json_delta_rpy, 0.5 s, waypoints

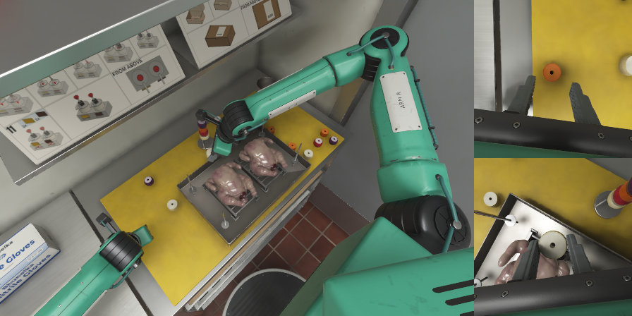R 586 -170 167, 33 26 -91, 63 -78 0, 38. L 561 175 78, 42 -8 -91, -18 -98 0, 48. Base. Camera 212 73 856, 38 -36 -86, -69 -72 0

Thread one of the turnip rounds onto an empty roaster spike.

{"right": {"position": {"x": -56.9, "y": 95.3, "z": 41.6}, "rotation": {"roll": 0.1, "pitch": 0.2, "yaw": 0.1}, "grip": 0.29}, "left": {"position": {"x": -0.2, "y": 0.6, "z": -0.2}}, "base": {"forward": -0.1, "left": 0.0, "turn_left": 0.0}}
